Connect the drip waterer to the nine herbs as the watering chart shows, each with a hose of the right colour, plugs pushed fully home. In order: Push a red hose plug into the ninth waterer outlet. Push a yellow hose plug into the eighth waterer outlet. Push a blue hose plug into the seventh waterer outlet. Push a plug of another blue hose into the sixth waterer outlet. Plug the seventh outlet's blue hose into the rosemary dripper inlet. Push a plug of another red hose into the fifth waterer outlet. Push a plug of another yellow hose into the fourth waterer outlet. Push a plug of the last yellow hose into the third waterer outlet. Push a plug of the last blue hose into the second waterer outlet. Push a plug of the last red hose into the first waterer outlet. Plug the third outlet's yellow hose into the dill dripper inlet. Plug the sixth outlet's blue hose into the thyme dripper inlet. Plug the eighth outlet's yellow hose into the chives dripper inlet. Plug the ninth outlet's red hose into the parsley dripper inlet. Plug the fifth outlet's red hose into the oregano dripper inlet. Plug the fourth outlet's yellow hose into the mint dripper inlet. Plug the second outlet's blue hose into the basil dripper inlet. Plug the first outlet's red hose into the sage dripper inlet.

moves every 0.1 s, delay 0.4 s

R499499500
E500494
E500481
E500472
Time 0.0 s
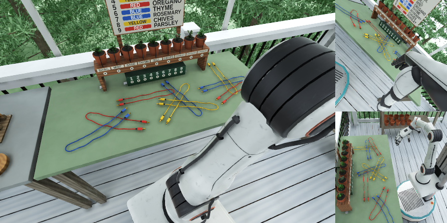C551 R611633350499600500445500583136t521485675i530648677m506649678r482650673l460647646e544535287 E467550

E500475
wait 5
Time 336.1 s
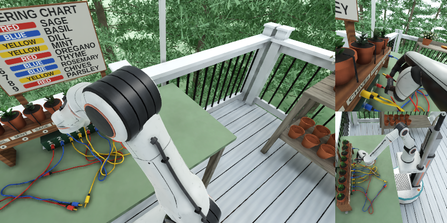C544 R433651397491588547581479555000t527552654i527579656m509564588r485562579l468560571e486544298 E467544

R498500506493499496500
R497499508t502511495i501490495m500500501l501500501
R496499509t502509495i501491495
R497499506
R498499504
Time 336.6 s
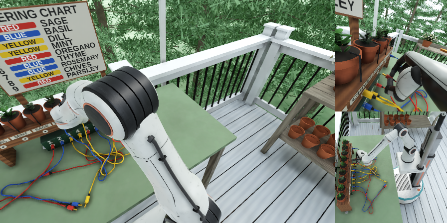C544 R432651399495591541579479557000t527552654i527579656m509564588r485562579l468559572e484545300 E467544

R499498503
R499496503
R499495502
R499496502
R499497503t502512494i502490494r500499500
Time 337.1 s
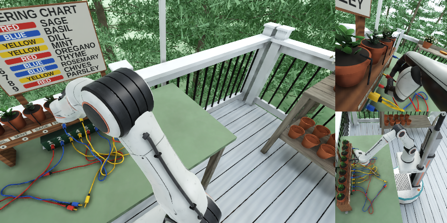C544 R430652402497592538579479558000t527551654i526579656m509564588r485562579l469559572e482547303 E467544

R499498503t502515493i502487493
R498498503t503517492i503485492
R498498504t503519491i503483490
Rt504521489i504481488
Rt503521488i501477484
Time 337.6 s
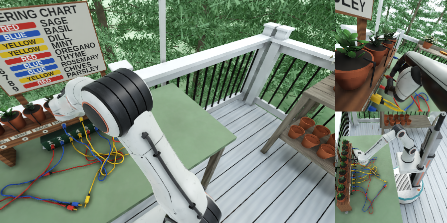C544 R429650404497592538579479558000t526551654i526579656m509564589r485562579l469559572e481548304 E467544

hold
Ri503478485
Rt505517491i503482489r500501499l500500499
Rt505513493i503486492m500501498r500501497l500501498
R501498499t504509495i501489493r500501498
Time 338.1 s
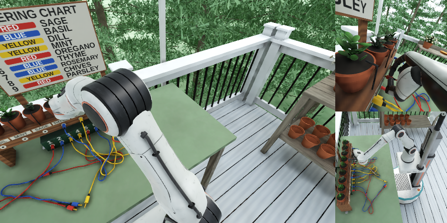C544 R429650405497592539579479558000t525553654i530580658m509564589r486561580l469559572e481548304 E467544

R500497499t503512494i499486491m500500499l501500500
Rt503508496i500490494m500499501
Ri502491495r500500501
Rm500500501l501500501
hold
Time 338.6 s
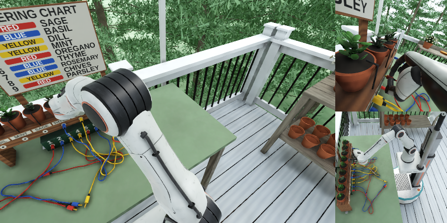C544 R428650405497592538579479558000t526553654i528580657m509565587r486562578l468560571e481548304 E467544

Rt502505498i501495498
R501499499t499500500i499500500r500500499l500500499
Rt500499500i500501500
Rt500498500i500502500
R502500497501500501500t500497500i500502500
R505500494504501503500t500496500i499504500m500499501r500499502l500499502
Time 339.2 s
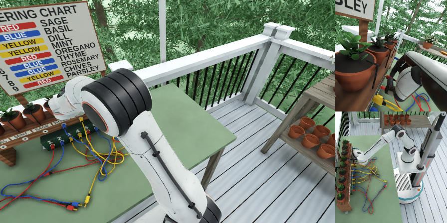C544 R428650405497592538579479558000t526552655i526579656m509564588r486562579l469560571e481548304 E467544

R508500491506501504500t499498500i499505500m500499507r500496504l501499504
R509502489507501505500m500499508r500499507l501497508
R507501492505501504500t499500500m499500508r500497506l501498505
Rt499500500m499500508r500498508l501498507
Rm500501505r500499507l501499506
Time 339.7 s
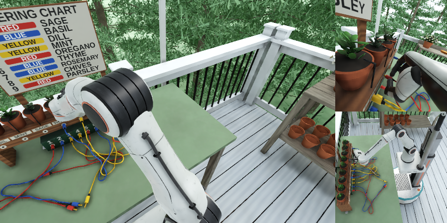C544 R429650403495591541579479557004t526548655i526583657m509564588r486561579l468559571e482547303 E467544

Rm500500503r500500506l501499505
Rm500500503
R502499499
Rt500503500i501497500m500499503l500500501
Rt500505500i501495500
